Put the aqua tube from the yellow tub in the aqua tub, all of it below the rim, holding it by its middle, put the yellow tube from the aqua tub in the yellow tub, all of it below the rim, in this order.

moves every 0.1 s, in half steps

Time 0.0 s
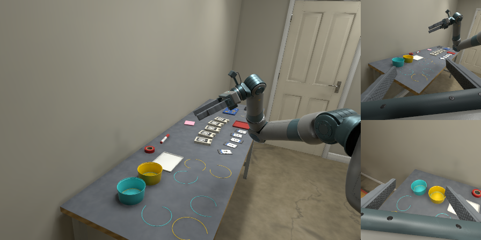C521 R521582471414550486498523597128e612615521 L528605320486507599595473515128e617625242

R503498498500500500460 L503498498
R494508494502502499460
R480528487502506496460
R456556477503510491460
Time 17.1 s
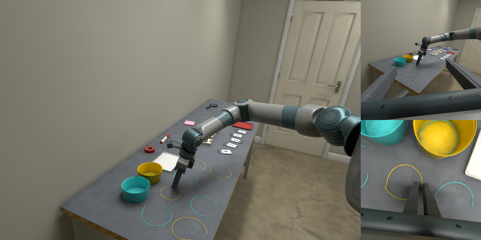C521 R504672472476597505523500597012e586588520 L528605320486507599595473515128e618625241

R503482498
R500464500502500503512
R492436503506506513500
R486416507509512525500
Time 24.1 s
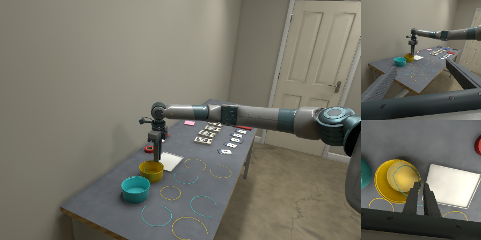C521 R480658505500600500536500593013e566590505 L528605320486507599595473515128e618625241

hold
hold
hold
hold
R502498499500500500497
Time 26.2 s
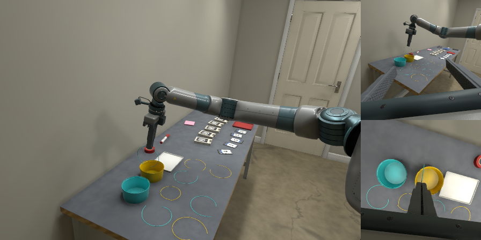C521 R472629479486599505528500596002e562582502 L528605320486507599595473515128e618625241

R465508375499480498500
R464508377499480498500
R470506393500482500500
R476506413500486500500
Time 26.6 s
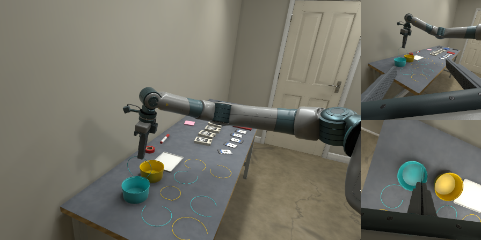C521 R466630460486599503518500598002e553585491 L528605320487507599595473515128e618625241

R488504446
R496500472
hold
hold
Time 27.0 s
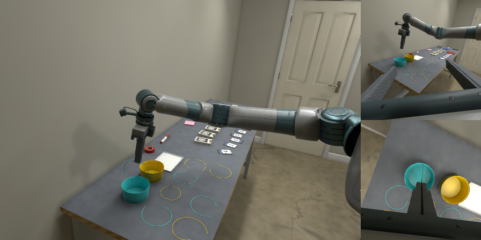C521 R464631455486599502515500599002e550585487 L528605320486507599595473515128e618625241

hold
hold
hold
hold
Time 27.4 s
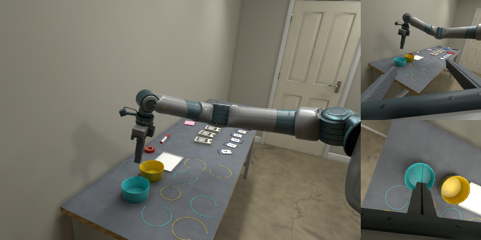C521 R464631455486599502515500599002e550585487 L528605320486507599595473515128e618625241

R503500501
R503514501500498500500
R503534501
R504560502
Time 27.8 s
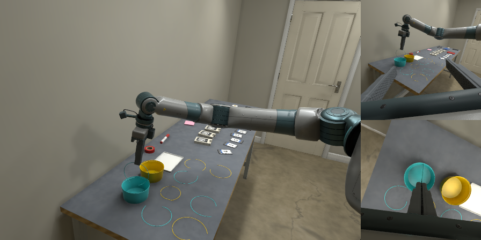C521 R464635455486599502514500599002e550586487 L528605320486507599595473515128e618625241

R504576507
R507580522
R508574538
R506568546
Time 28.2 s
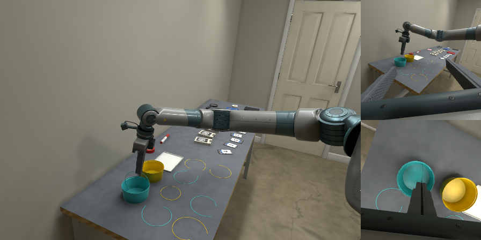C521 R465648459487599502514500599002e553591489 L528605320486507599595473515128e618625241

R503566541
R500568526
R498570508
R496564498
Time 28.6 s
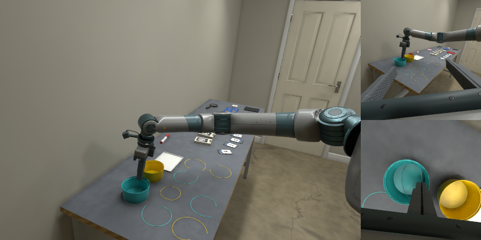C521 R464660463487599502514500599002e555595490 L528605320486507599595473515128e618625241

R497550495
R499530496
hold
hold
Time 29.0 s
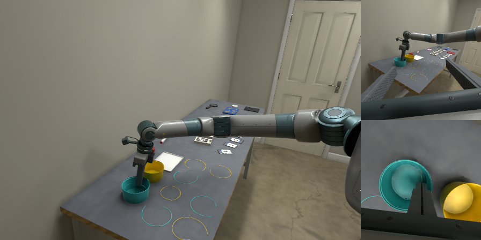C521 R464665463486599502514500599002e555598489 L528605320486507599595473515128e618625241

hold
R502496499500500500510
R502496499500500500507
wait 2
R503494501
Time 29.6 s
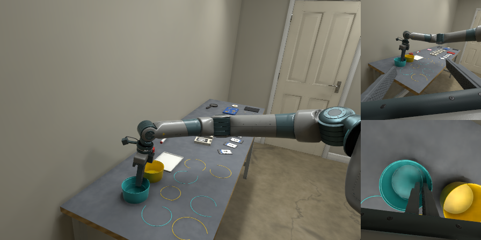C521 R464665463486599502514500599008e554598488 L528605320486507599595473515128e618625241

R504478499
R504458499
R506434498
R516422499501500504500
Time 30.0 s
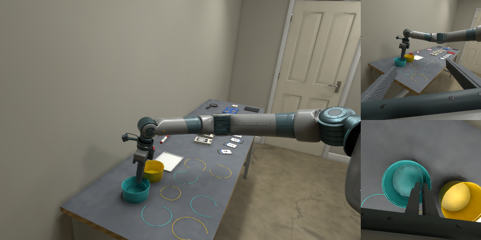C521 R464660463486599502514500599008e554596489 L528605320486507599595473515128e618625241

R543438500502502511500
R574464504503504519507
R604488505505506526500
R621496506505506530500
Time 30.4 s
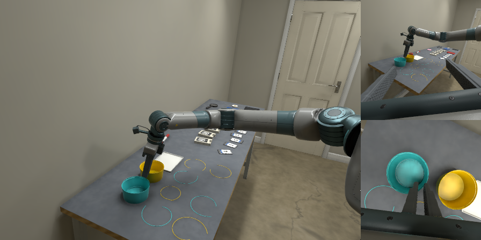C521 R471653463479598504516499599015e564593502 L528605320487507599595473515128e618625241

R630500505504506531500
R634500503504504531500
R635502502504504531500
R634500500504504531500
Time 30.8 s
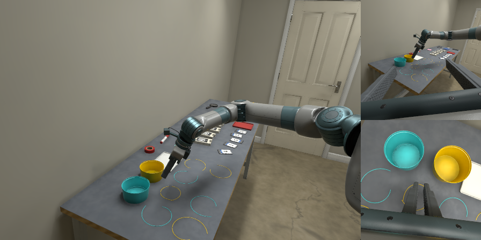C521 R492653465461592509519499598015e583587518 L528605320487507599595473515128e618625241

R623500500504504528500
R603500499504504524500
R571498499501502516500
R538500499500502507500
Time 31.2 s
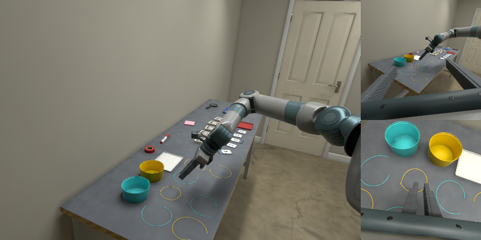C521 R511653465447584513522499598015e594578526 L528605320487507599595473515128e618625241

hold
hold
R503498498
hold
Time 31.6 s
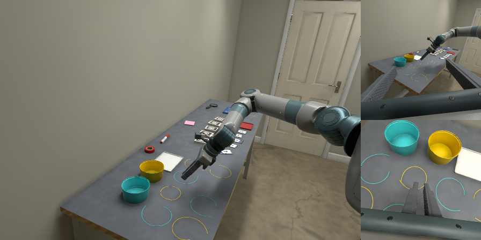C521 R514653465445583513523500597015e595577526 L528605321487507599595473515128e617625241

R502498499501498497500
R495506503499496491500
R487518509498492482500
R477530515497488471500
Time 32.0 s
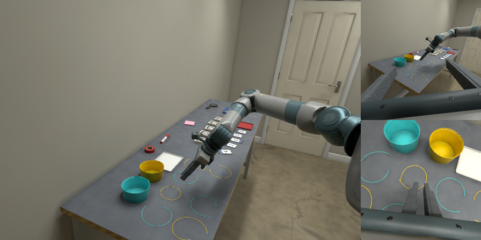C521 R512655466451586511520499598015e595577526 L528605320486507599595473515128e617625241

R469538518497484463500
R464542519497480459500
R466542518496480457500
R467540519496480457500
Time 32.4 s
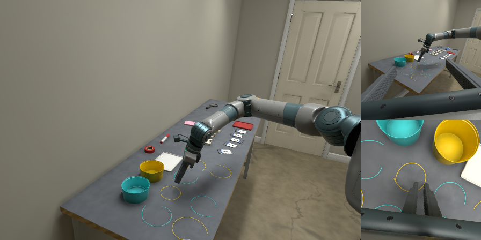C521 R506663470472596505509498600015e589583523 L528605320486507599595473515128e618625241

R468540521497480456500
R470538520497480456500
R472538516497482459500
R482534509497488473500
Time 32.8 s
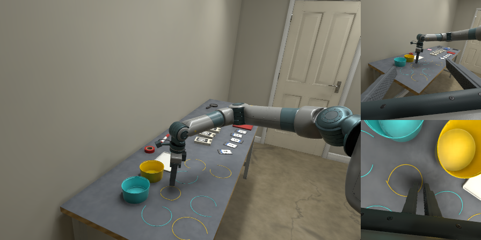C521 R501670473496600500498499600015e579592515 L528605320486507599595473515128e618625241

R492530506498492487500
R498522504
R501516502
hold
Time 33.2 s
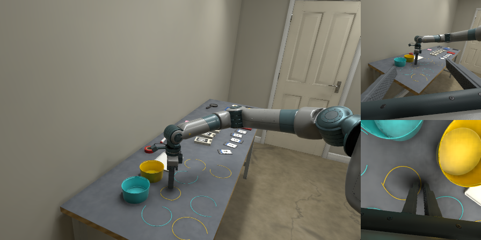C521 R500674474500600500495500600015e576595511 L528605320486507599595473515128e618625241

hold
hold
R502500499500500500497
hold
R502500499500500500497
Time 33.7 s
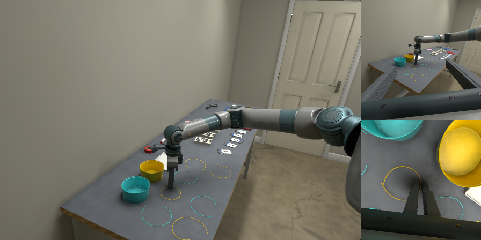C521 R500674474500600500495500600012e576595511 L528605320486507599595473515128e618625241

hold
R502500499500500500497
hold
R502498499
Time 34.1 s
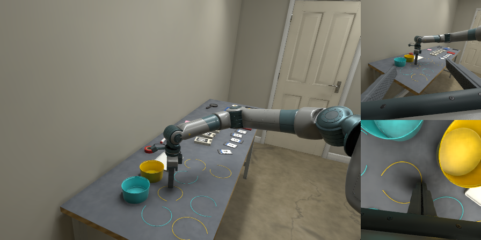C521 R500674474500600500495500600002e576595511 L528605320486507599595473515128e618625241

R502488496
R503474493
R502450489
R504428485
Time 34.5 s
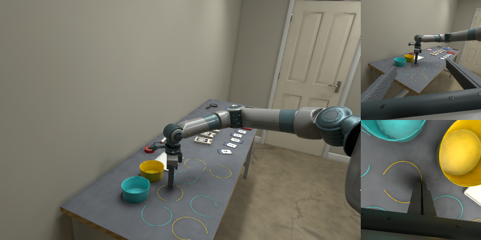C521 R500671473500600500495500600002e575594511 L528605321487507599595473515128e618625241

R502410484501502504500
R497396485501500509500
R497388488499500513500
R493382490498500516500e503458512
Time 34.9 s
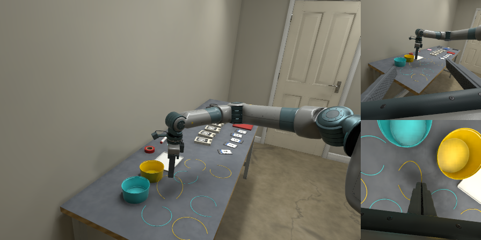C521 R499655470496600500495500600002e576589513 L528605320487507599595473515128e618625241

R494380492498500516500
R493382493498500516500
R482402509499508513500
R469428530501518509500
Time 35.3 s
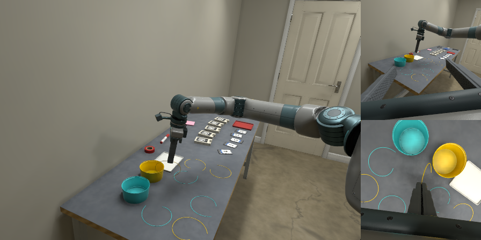C521 R497636470487599499496500600002e577582515 L528605320487507599595473515128e618625241

R453458555501530504500
R442480572500536500500
R435492584500540500500
R435496586500542500500
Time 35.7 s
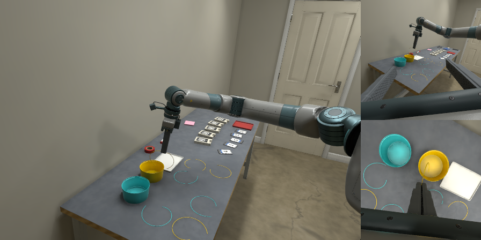C521 R488631481486599502515501599002e574582513 L528605321486507599595473515128e618625241

R440496580502540499500
R452496565502534499500
R468496545503522501500
hold
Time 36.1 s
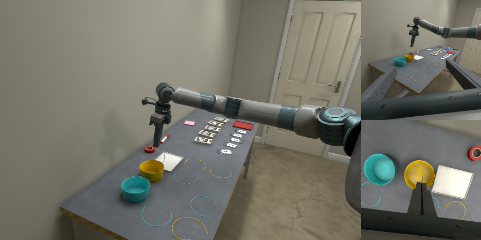C521 R479631492488599504534500594002e569582509 L528605320486507599595473515128e618625241

hold
R501498502501502502500
hold
hold
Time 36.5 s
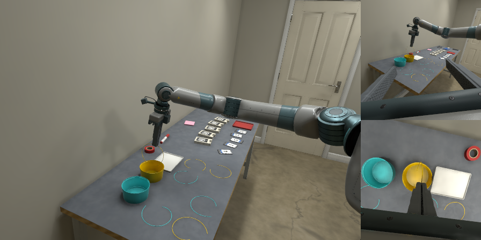C521 R478631494487599505536500593002e568582508 L528605320486507599595473515128e618625241

hold
hold
hold
hold
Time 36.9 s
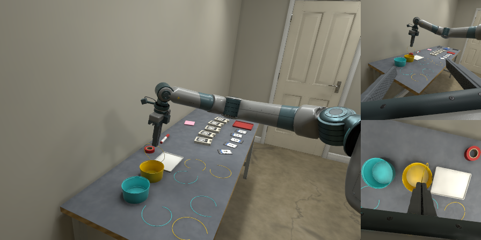C521 R478631494487599505536500593002e568583508 L528605320486507599595473515128e618625241

hold
hold
hold
hold
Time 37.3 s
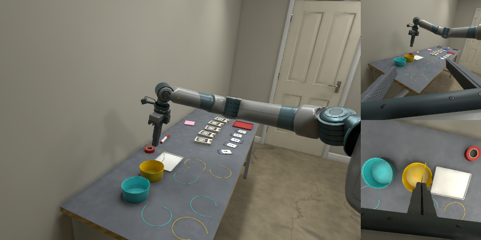C521 R478631494487599505536500593002e568583508 L528605320486507599595473515128e618625241

hold
hold
R507510488
R511528481
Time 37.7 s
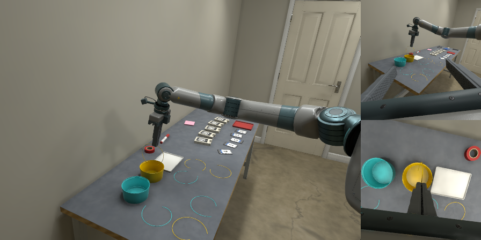C521 R478632493487599505536500593002e568583508 L528605320486507599595473515128e618625241

R511556481
R510576493
R510582515
R512576536
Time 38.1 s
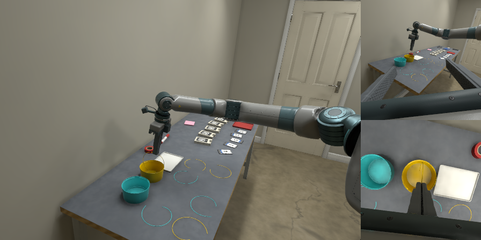C521 R479641492487599505536500593002e570586509 L528605320486507599595473515128e618625241

R513568544
R512566543
R503570527
R496572512
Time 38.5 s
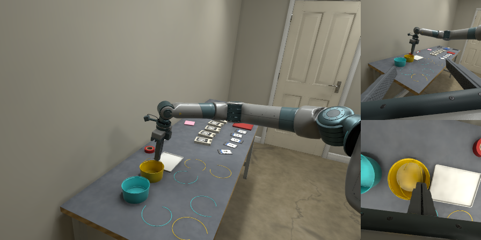C521 R481655499487599505536500593002e573589511 L528605321486507599595473515128e618625241

R491564501
R492550498
R496530498
hold
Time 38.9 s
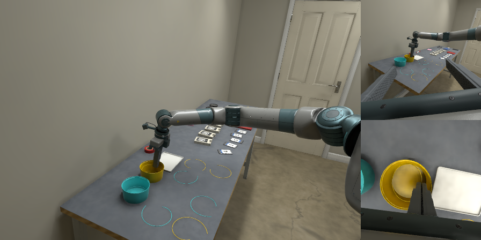C521 R479665499487599505536500593002e572593509 L528605320486507599595473515128e618625241

hold
hold
hold
R502498499500500500508
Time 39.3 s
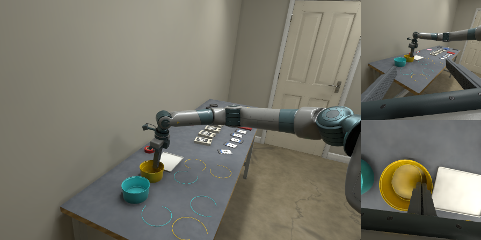C521 R479665499487599505536500593002e572593509 L528605320486507599595473515128e618625241

hold
hold
hold
R503492501
R503478501
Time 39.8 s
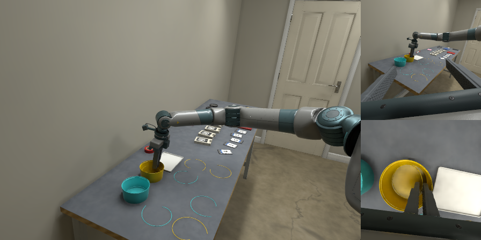C521 R479665499487599505536500593009e572593509 L528605320486507599595473515128e618625241

R504462499
R503438498
R504424492501500502500
R509418470505500511500
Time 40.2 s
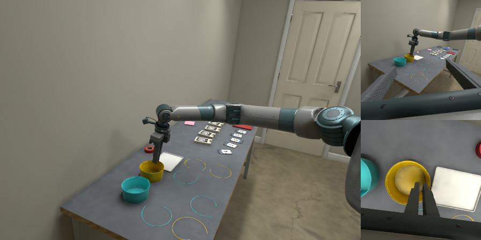C521 R479656499487599505536500593009e572590510 L528605320486507599595473515128e618625241

R517424446510502522540
R524430424513502530540
R528434412514502536540
R529436406513502537540
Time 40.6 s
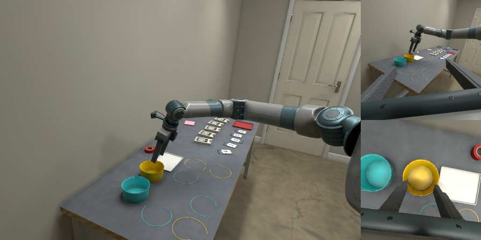C521 R482644487470594513538499593080e578586515 L528605320487507599595473515128e618625241

R530438404514504539540
R530436404514504539521
R528436405514504536500
R526442416512502533500
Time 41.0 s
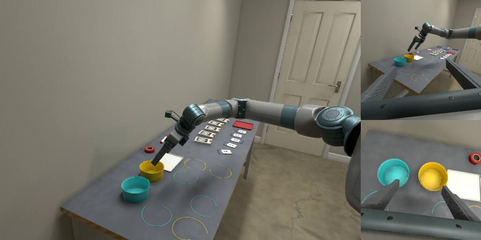C521 R487634471450584522540499592111e580585517 L528605320487507599595473515128e618625241

R520454432510502527500e476510482
R514470460
R508484480
hold
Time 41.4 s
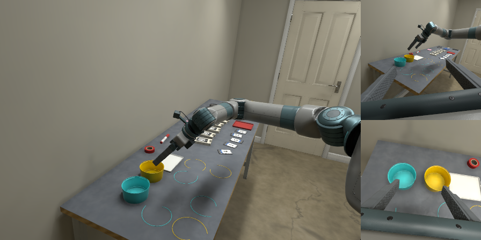C521 R488629464443578525541500591111e578585515 L528605320487507599595473515128e618625241

R503496498
hold
hold
hold
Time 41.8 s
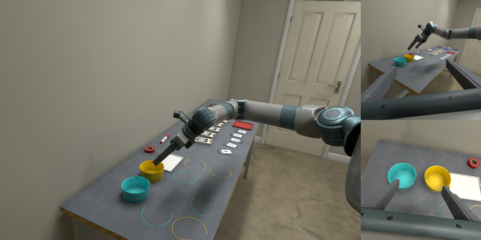C521 R488629464443578525541500591111e578585515 L528605320486507599595473515128e618625241

hold
hold
hold
hold
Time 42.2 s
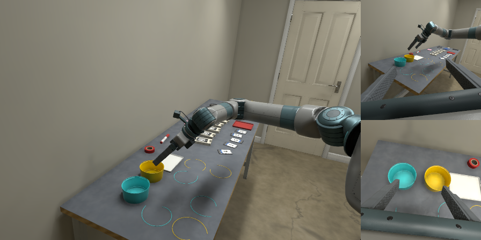C521 R488629464443578525540500591111e578585515 L528605320486507599595473515128e618625241

done
